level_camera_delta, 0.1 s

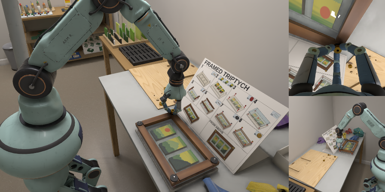R 130 603 712, 1 100 0, -34 0 94, 15, tips 0 -14 146, 15 8 146, -14 7 147. Base. Camera 1478, 0 59 81, 100 1 0

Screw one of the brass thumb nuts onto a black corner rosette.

R499500500501556500485t500512494i483491491m518491490 B500500500
